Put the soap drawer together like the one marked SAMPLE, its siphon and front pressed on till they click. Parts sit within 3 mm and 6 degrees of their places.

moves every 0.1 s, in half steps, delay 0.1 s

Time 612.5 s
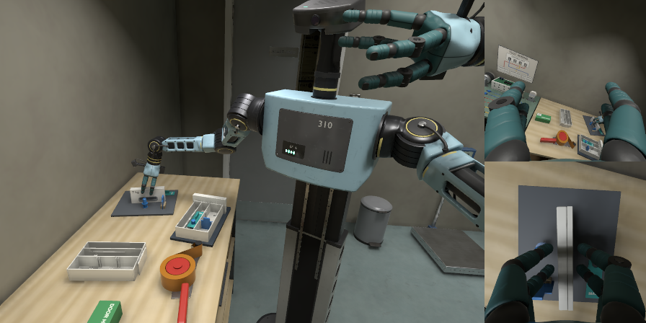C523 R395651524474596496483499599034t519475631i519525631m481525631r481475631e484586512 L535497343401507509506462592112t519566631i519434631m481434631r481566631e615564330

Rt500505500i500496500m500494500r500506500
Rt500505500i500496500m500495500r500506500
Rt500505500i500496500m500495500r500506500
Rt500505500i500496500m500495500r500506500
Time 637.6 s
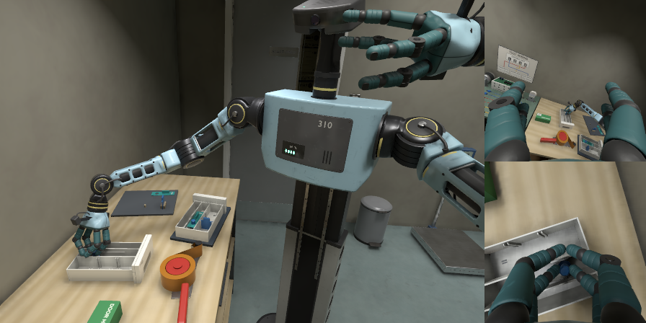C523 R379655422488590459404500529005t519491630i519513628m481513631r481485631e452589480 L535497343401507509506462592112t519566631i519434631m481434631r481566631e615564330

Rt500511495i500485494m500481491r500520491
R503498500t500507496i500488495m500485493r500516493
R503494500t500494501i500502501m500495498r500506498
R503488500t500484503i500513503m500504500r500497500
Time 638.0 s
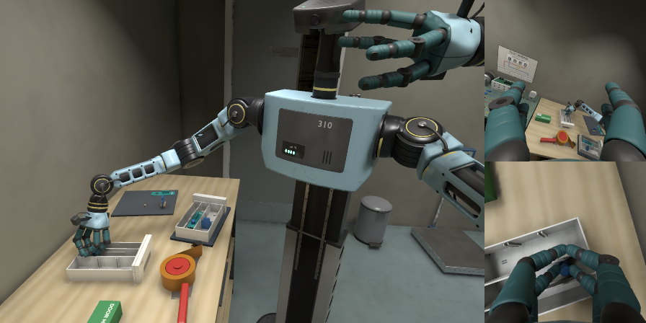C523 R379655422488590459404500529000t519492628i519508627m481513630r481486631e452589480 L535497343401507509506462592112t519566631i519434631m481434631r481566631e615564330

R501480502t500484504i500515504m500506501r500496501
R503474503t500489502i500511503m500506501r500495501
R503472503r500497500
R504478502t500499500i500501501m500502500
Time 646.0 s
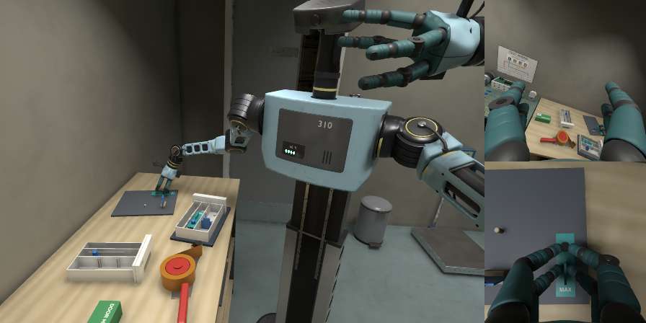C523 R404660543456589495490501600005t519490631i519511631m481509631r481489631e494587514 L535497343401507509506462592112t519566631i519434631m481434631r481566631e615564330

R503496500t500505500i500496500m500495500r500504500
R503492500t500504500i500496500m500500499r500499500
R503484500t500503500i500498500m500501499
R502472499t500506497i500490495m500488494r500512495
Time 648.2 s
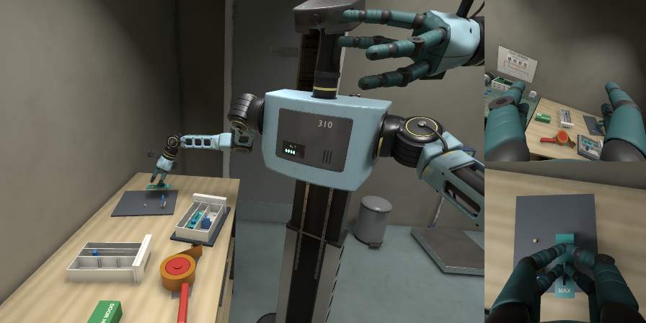C523 R402644526455589494491502600000t519494630i519507631m481507631r481490631e501588514 L535497343401507509506462592112t519566631i519434631m481434631r481566631e615564330

R474486333491502502500e487530475
R474490333491502502500
R474492333491502502500e467524478
R475494331491502502500
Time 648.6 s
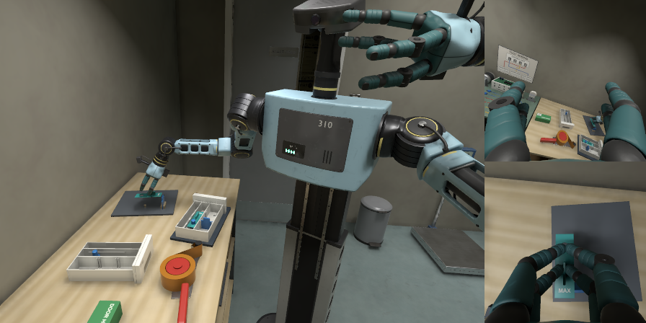C523 R397642498454589491493506600000t519494630i519507631m481507631r481490631e499592510 L535497343401507509506462592112t519566631i519434631m481434631r481566631e615564330

R475496331491502502500
R475498331491502502500
R474498333
R474500333493502501500e436534441
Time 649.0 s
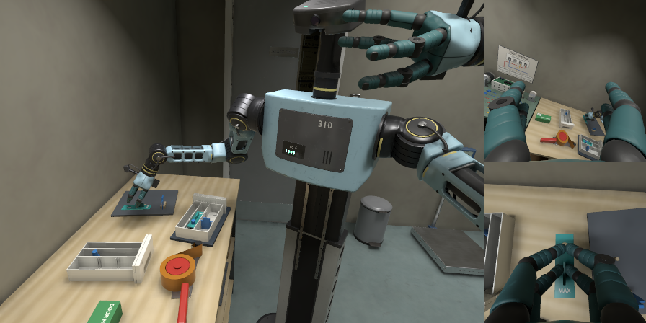C523 R394642475454588489494509599000t519494630i519507631m481507631r481490631e491596505 L535497343401507509506462592112t519566631i519434631m481434631r481566631e615564330

R474502333491502502500e434536430
R475506334491502502500e435534421
R476510336491500502500e430522428
R478514347493500504500e424502446
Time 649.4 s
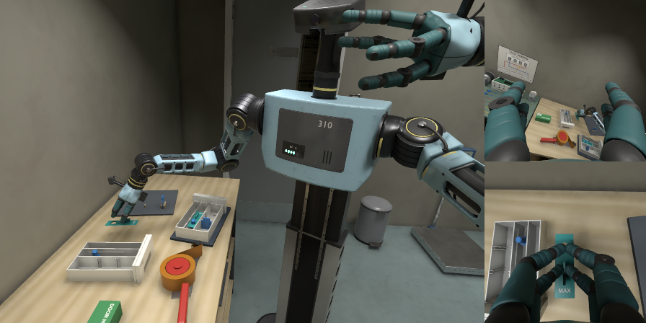C523 R390644446453587486496513599000t519494630i519507631m481507631r481490631e481601494 L535497343401507509506462592112t519566631i519434631m481434631r481566631e615564330

R481520366494500502500e425490458
R486524401494500502500e439486473
R492524437e458488483
R496518467e477492491
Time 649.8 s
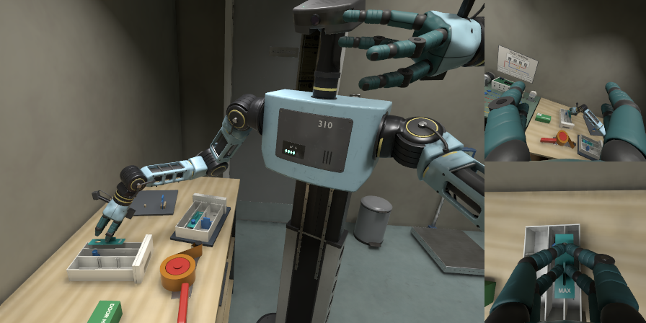C523 R387647428452586484496516599000t519494630i519507631m481507631r481490631e471600488 L535497343401507509506462592112t519566631i519434631m481434631r481566631e615564330

Re489496496
hold
hold
hold
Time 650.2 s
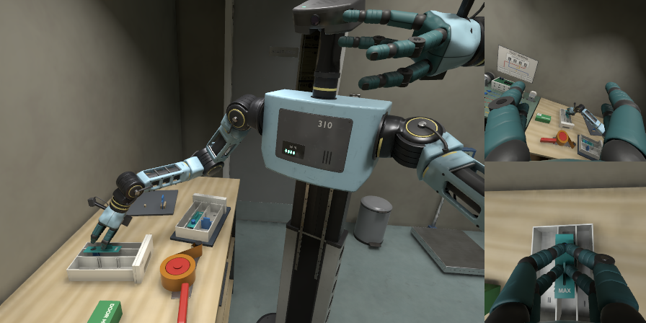C523 R387648426452586483495516599000t519494630i519507631m481507631r481490631e469599488 L535497343401507509506462592112t519566631i519434631m481434631r481566631e615564330

hold
hold
R503500503
hold
R503500503
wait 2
R503500503500502500500
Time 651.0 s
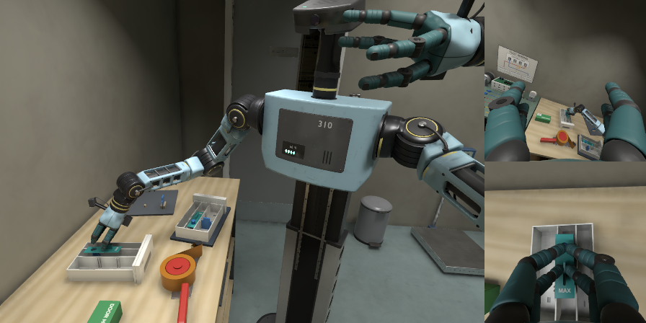C523 R387648427452586483495516599000t519494630i519507631m481507631r481490631e470599488 L535497343401507509506462592112t519566631i519434631m481434631r481566631e615564330

R504502505500504500500
R504504505
R503506503
R501506502
R501508502
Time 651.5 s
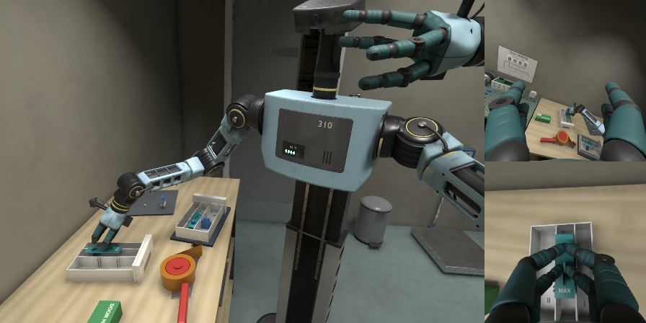C523 R387649427452586484497517599000t519494630i519507631m481507631r481490631e470600488 L535497343401507509506462592112t519566631i519434631m481434631r481566631e615564330

R500508500
R502508499
R502506499
R501506502
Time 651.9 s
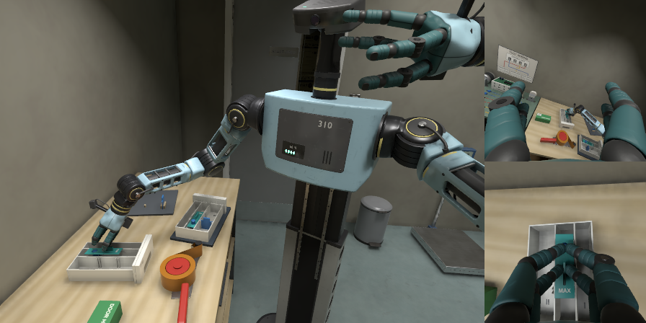C523 R387651427452586484497516599000t519494630i519507631m481507631r481490631e470600487 L535497343401507509506462592112t519566631i519434631m481434631r481566631e615564330

R501504504
R502504506
R503504503506500501500
R502506499513500500500e481490495
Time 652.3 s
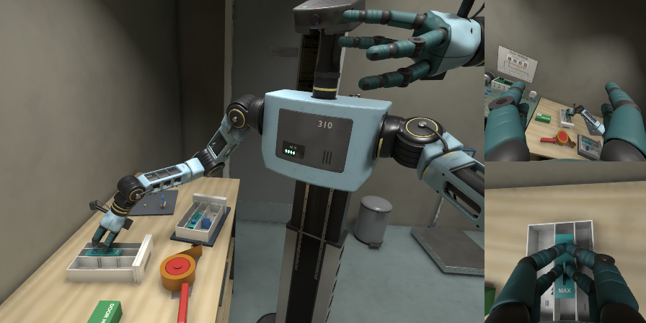C523 R387652427452586484497516599000t519494630i519507631m481507631r481490631e470600487 L535497343401507509506462592112t519566631i519434631m481434631r481566631e615564330

R502508493523500499500e463482489
R502510490528500500500e452476485
R501508492524500501500e457476489
R500506497e468480495
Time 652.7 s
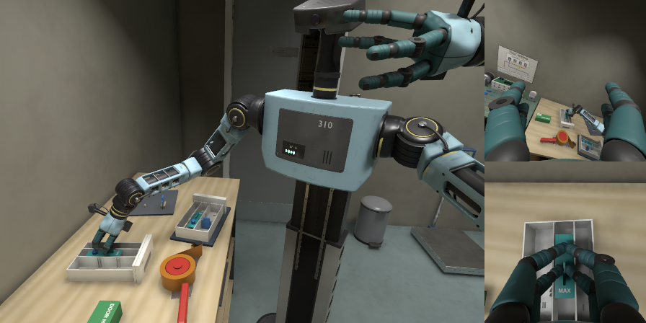C523 R387653426452587494497506600000t519494630i519507631m481507631r481490631e465597485 L535497343401507509506462592112t519566631i519434631m481434631r481566631e615564330

R501504502
hold
hold
hold
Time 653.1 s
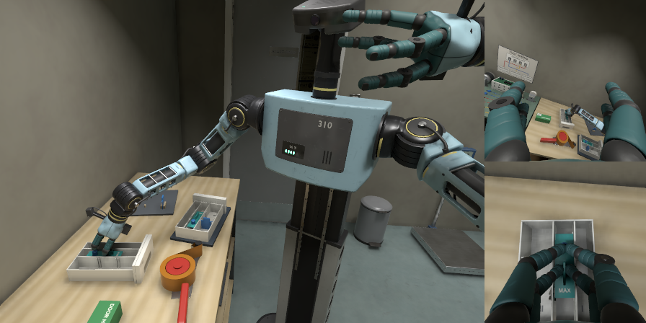C523 R387654426451587498497501600000t519494630i519507631m481507631r481490631e462596486 L535497343401507509506462592112t519566631i519434631m481434631r481566631e615564330

hold
R501496502t500501500m500495498r500505498e493494501
R501494502t500498500i500501499m500500499r500502499e488488505
R501488502t500494501i500504501m500505500r500498500e484482508
R503482500t500494501i500506501m500506500r500497500e482480510
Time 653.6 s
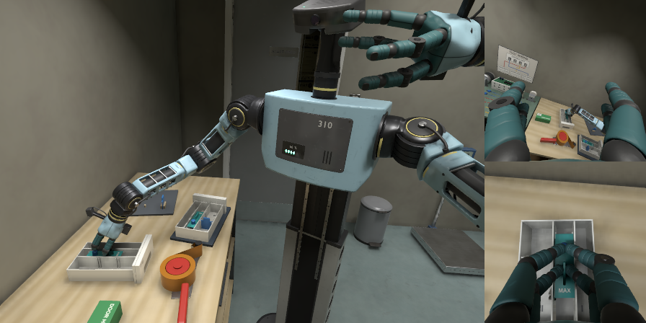C523 R387654426451587498497501600000t519492631i519508630m481508631r481490631e461594486 L535497343401507509506462592112t519566631i519434631m481434631r481566631e615564330

R503474500i500505501m500506500r500496500e480476511
R503470500t500498500m500503500r500498500e482476512
R501476502e485480510
hold
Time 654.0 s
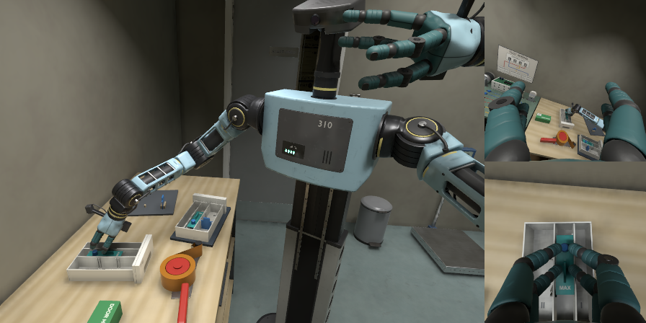C523 R387650426451587498497501600009t519488631i519513631m481513631r481487631e459591488 L535497343401507509506462592112t519566631i519434631m481434631r481566631e615564330

hold
hold
hold
R506490516502506499500t500494500i500505500m500505500r500495500e493486511
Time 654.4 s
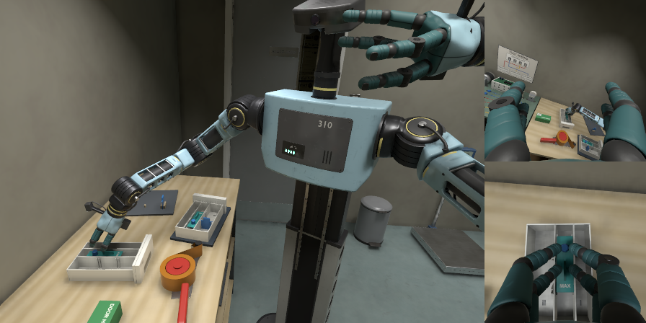C523 R387649426452587498497501600010t519487631i519513631m481513631r481487631e458590489 L535497343401507509506462592112t519566631i519434631m481434631r481566631e615564330

R512482537500516497500t500492500i500508500m500508500r500492500e490472526
R522474575501534494500e500464547
R535474609498552491500t500496500e506452565
R543478638498566488500e524458571
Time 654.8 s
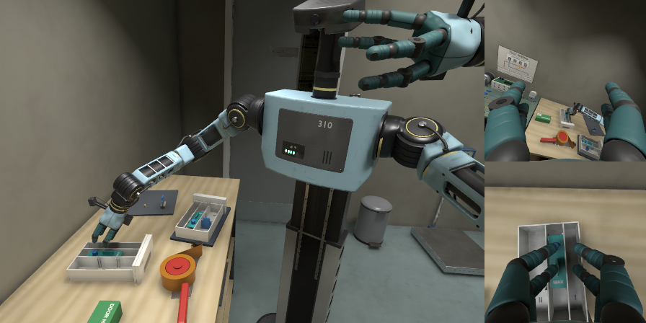C523 R390646437454589505514501599025t519479631i519521631m481521631r481480631e458586495 L535497343401507509506462592112t519566631i519434631m481434631r481566631e615564330

R549480654498574488500e543472571
R551484663498578488500e562490563
R552486667497580487500e574504556
R551490670495580488500
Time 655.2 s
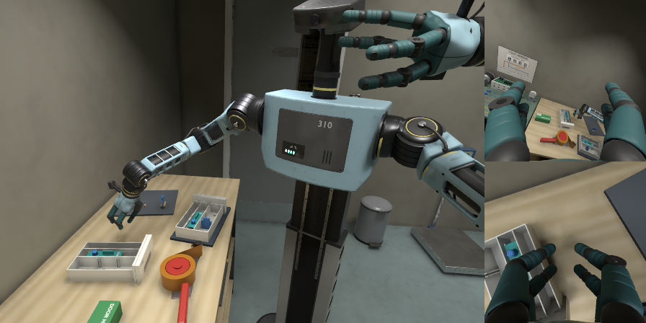C523 R396644458463591517547502588026t519479631i519521631m481521631r481479631e466583505 L535497343401507509506462592112t519566631i519434631m481434631r481566631e615564330

R551492673495582488500
R552496674494582489500
R552498674494582489500
R554500676494582492500
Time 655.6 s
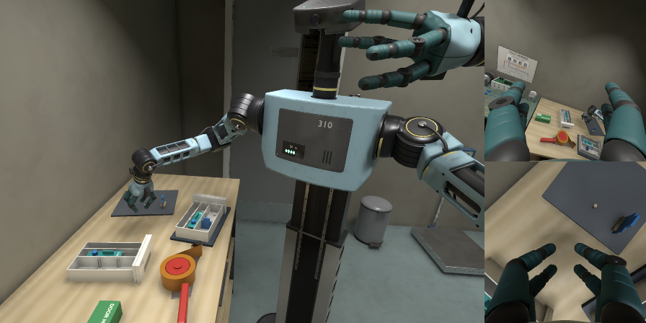C523 R403643484478594526578501562026t519479631i519521631m481521631r481479631e479584512 L535497343401507509506462592112t519566631i519434631m481434631r481566631e615564330

R553502671492580494500
R549506661492576494500e559510509
R546510644492568496500
R537514612495552497500
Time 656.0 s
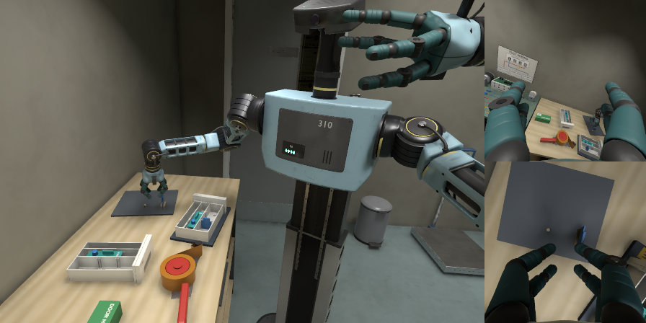C523 R411644510493596526597500523026t519479631i519521631m481521631r481479631e488585514 L535497343401507509506462592112t519566631i519434631m481434631r481566631e615564330

R528516578496536498500
R518512544499522498500
hold
hold
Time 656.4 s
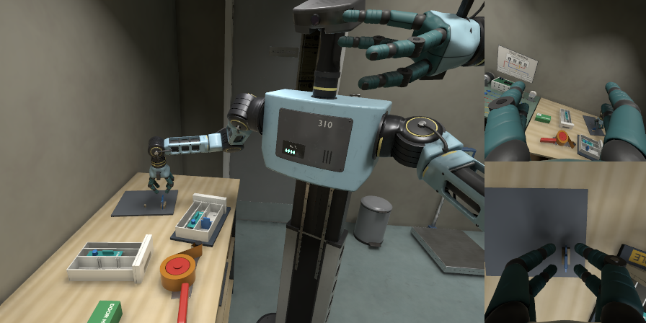C523 R414646518497597526599500511026t519479631i519521631m481521631r481479631e491586514 L535497343401507509506462592112t519566631i519434631m481434631r481566631e615564330

R503500503
hold
hold
R500510500t500505500i500494500m500495500r500505500
R500520500
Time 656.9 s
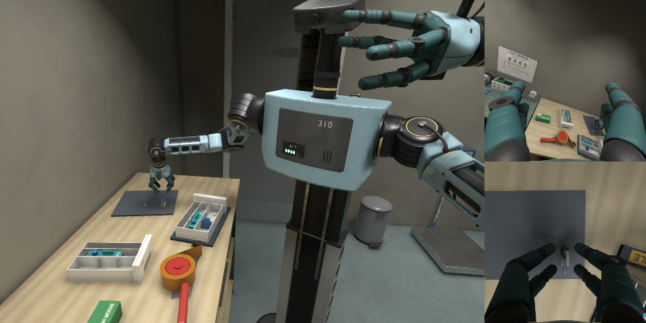C523 R414646518498597526599500510024t519480631i519520631m481521631r481480631e490586514 L535497343401507509506462592112t519566631i519434631m481434631r481566631e615564330

R500532500t500505500i500494500m500495500r500505500
R500534500t500506500i500494500m500495500r500505500
R500530500t500505500i500494500m500495500r500505500
R503522500t500506500i500494500m500495500r500505500
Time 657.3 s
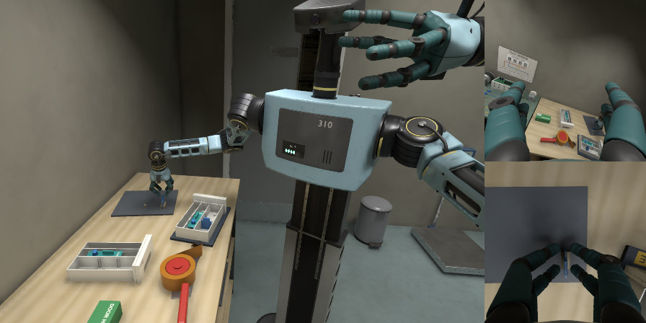C523 R413651518498597526599499510009t519487631i519513632m481514631r481486631e490587513 L535497343401507509506462592112t519566631i519434631m481434631r481566631e615564330

R503514500t500506500i500494500m500495500r500505500
R503506500t500506500i500494500m500495500r500505500
Rt500506500i500494500m500495500r500505500
Rt500502500i500498500m500499500r500501500
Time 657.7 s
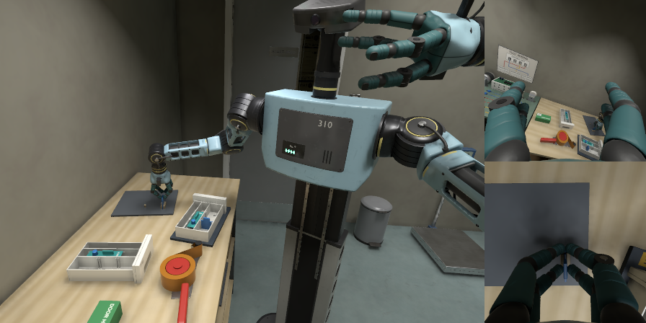C523 R413653518498597526599500510000t519494632i519507632m481510632r481490632e490587513 L535497343401507509506462592112t519566631i519434631m481434631r481566631e615564330

R501498502t500507496i500488494m500489495r500511495
R501494502t500503497i500494496m500495497r500505497
R501484502t500502498i500495497
R503472500
R503456500
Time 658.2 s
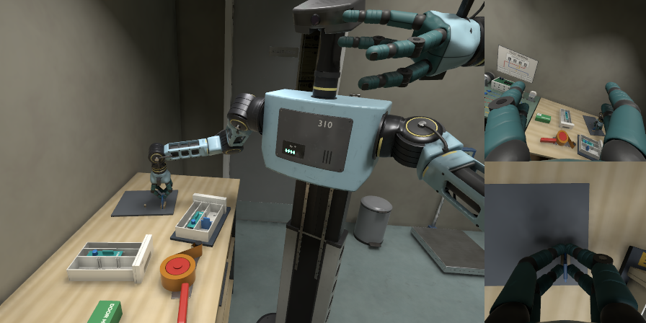C523 R413651518498597526599500510000t519493631i519506631m481509631r481491631e490587513 L535497343401507509506462592112t519566631i519434631m481434631r481566631e615564330

R503444500i500496498
R501440502
R500442500500498500500t500502499
R502458499
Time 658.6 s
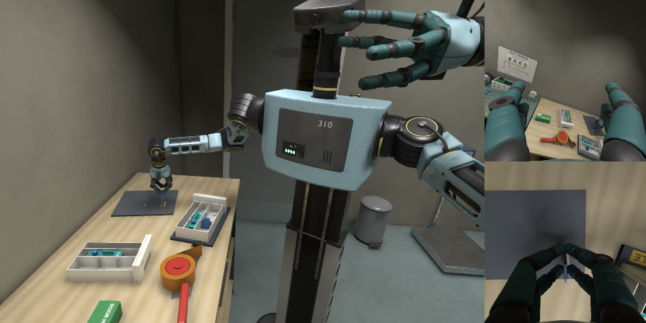C523 R413643518497597526599500511000t519493631i519506631m481509631r481491631e490584515 L535497343401507509506462592112t519566631i519434631m481434631r481566631e615564330

hold
R503490500500500500500
hold
hold
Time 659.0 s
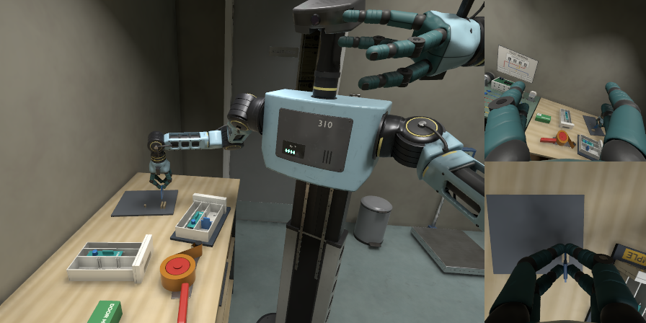C523 R413640518497597526599500511000t519493630i519506631m481509631r481491631e491584515 L535497343401507509506462592112t519566631i519434631m481434631r481566631e615564330

hold
R500496490500492500500i500497498e500504497
R495494475500480500500t500502499
R489492452500460500500
R483490429500440500500
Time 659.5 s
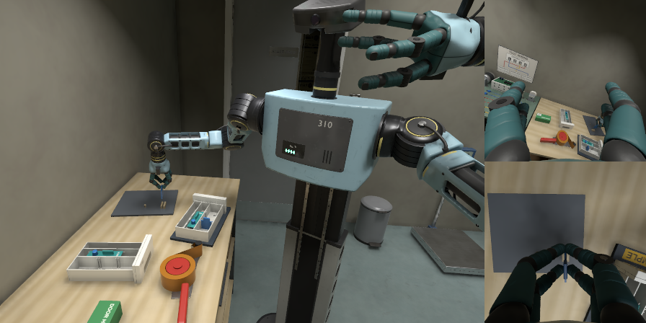C523 R413639515495596526598500519000t519493630i519507630m481509631r481491631e490584515 L535497343401507509506462592112t519566631i519434631m481434631r481566631e615564330

R480490410500426500500
R477490400500418500500
R476492395500414500500
R476492393497412500500
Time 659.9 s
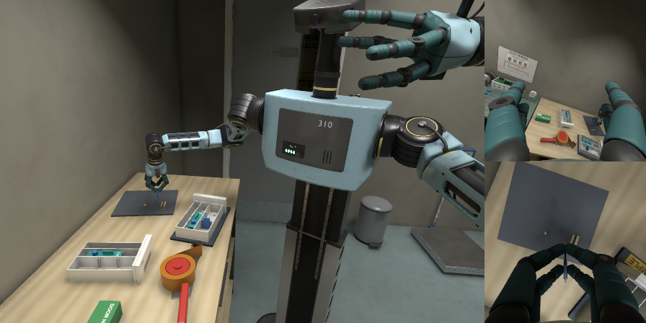C523 R409638501486596523583499556000t519494630i519507630m481509631r481491631e488581517 L535497343401507509506462592112t519566631i519434631m481434631r481566631e615564330

R475492394497412500500
R476494393497412500500e466490497
R476494393497410500500e467508485
R475494394498410501500e465510482
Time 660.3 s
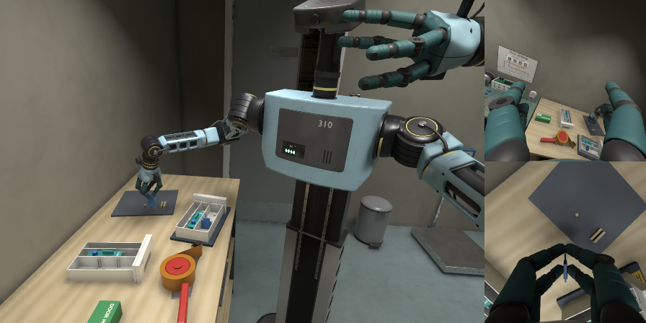C523 R405637484478597514550499587000t519494630i519507630m481509631r481491631e483579516 L535497343401507509506462592112t519566631i519434631m481434631r481566631e615564330

R475494394498410501500e456502484
R475496394500412500500e447490486
R473496395500412500500
R473496395499412498500
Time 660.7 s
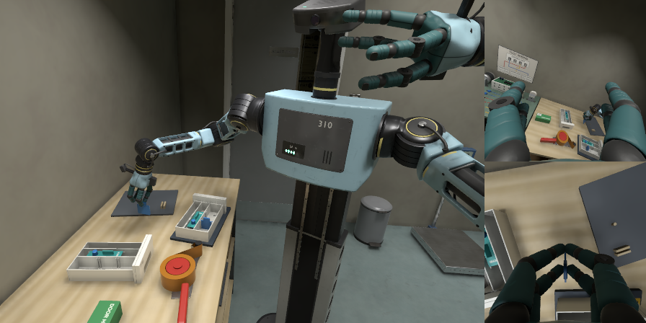C523 R402637470474597504511499599000t519494630i519507630m481509631r481491631e475579514 L535497343401507509506462592112t519566631i519434631m481434631r481566631e615564330

R473496395497412500500
R473496395497412500500
R473498395497410500500
R473498395498410501500
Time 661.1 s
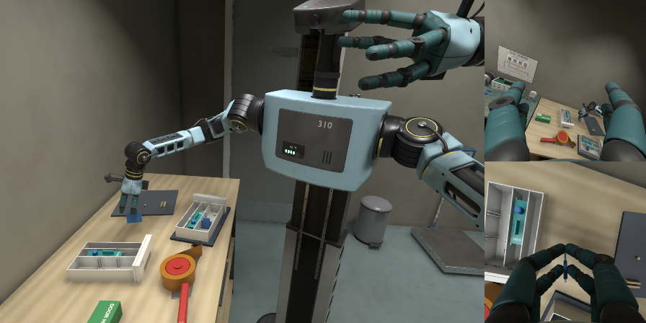C523 R397637451477597491460499592000t519494630i519507630m481509631r481491631e464575510 L535497343401507509506462592112t519566631i519434631m481434631r481566631e615564330

R472500394497410500500
R472500394498412501500
R472500394497412500500e416450432
R470500398498412501500e427468423
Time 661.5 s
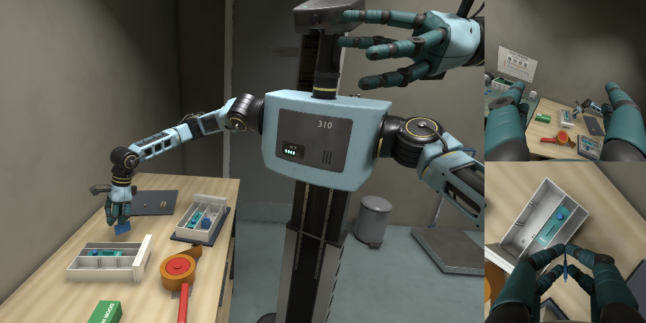C523 R394638436483597482427500568000t519494630i519507630m481509631r481491631e451568501 L535497343401507509506462592112t519566631i519434631m481434631r481566631e615564330

R467502403498414501500e445510414
R465504404498414501500
R469510406498420501500
R476514408498426501500
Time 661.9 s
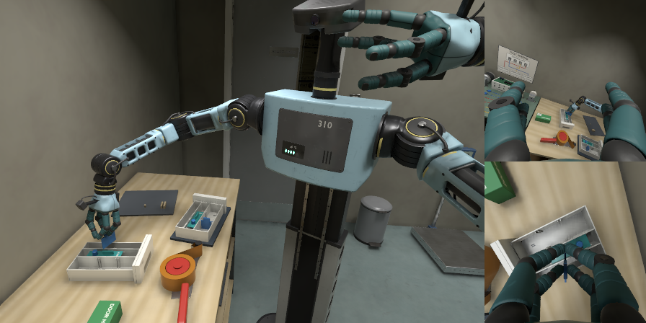C523 R389639422493597477404500530000t519494630i519507630m481509631r481491631e444572488 L535497343401507509506462592112t519566631i519434631m481434631r481566631e615564330

R485516425498442501500
R490518446498460501500
R496512470498478501500
hold
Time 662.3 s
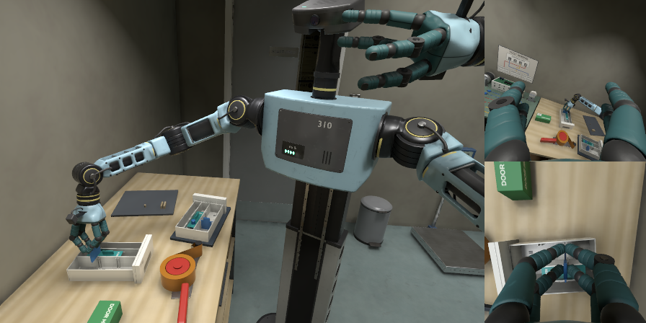C523 R386642411500597475400500500000t519494630i519507630m481509631r481491631e442577475 L535497343401507509505462592112t519566631i519434631m481434631r481566631e615564330

hold
R503500500
hold
hold
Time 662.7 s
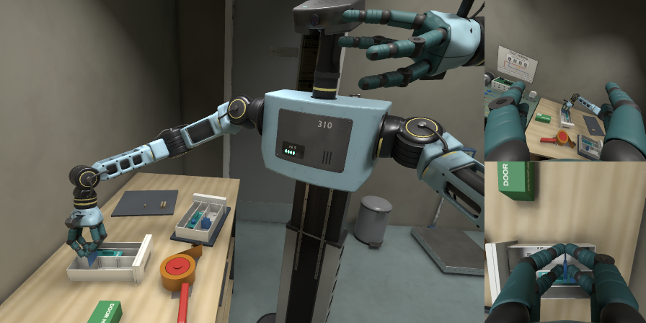C523 R386642409501597475400500497000t519494630i519507630m481509631r481491631e442578474 L535497343401507509506462592112t519566631i519434631m481434631r481566631e615564330

hold
hold
hold
R504496502
hold
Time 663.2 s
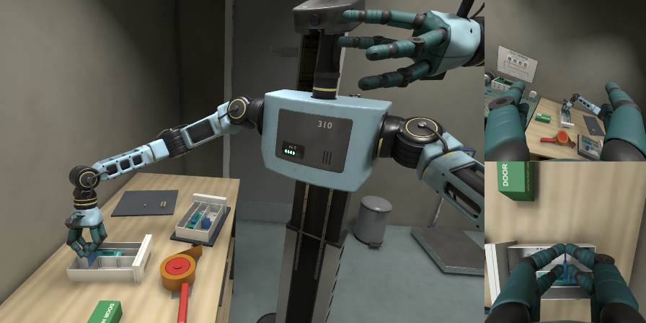C523 R386642409501597475400500497000t519494630i519507630m481509631r481491631e442578474 L535497343401507509506462592112t519566631i519434631m481434631r481566631e615564330

hold
hold
R503500500500498500500
R504502499
R506506501
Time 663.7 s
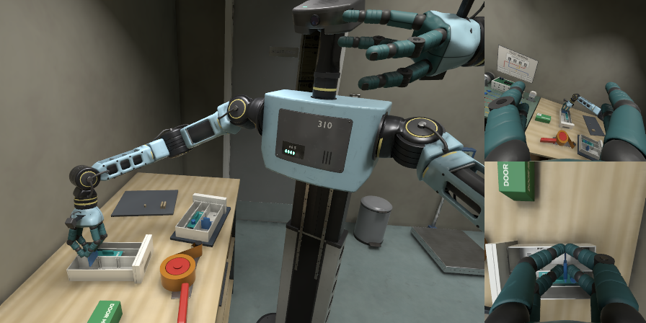C523 R386642409501597475400500497000t519494630i519507630m481509631r481491631e442578474 L535497343401507509506462592112t519566631i519434631m481434631r481566631e615564330

R506508501500498500500
R504510502
R503514500
R503518500
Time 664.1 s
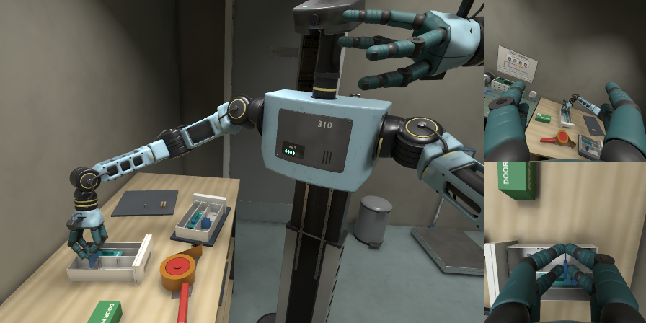C523 R387644409501597475400500496000t519494630i519507630m481509631r481491631e443578474 L535497343401507509506462592112t519566631i519434631m481434631r481566631e615564330

R503522500
R503518500
hold
hold
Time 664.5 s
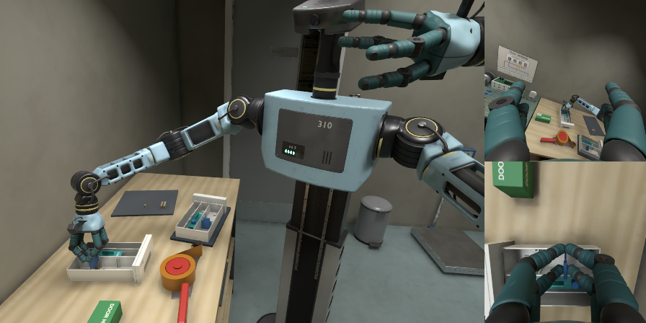C523 R387647409501597475400500496000t519494630i519507630m481509631r481491631e443579473 L535497343401507509506462592112t519566631i519434631m481434631r481566631e615564330

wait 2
R501506502
R501514502
R501524502
R503528500
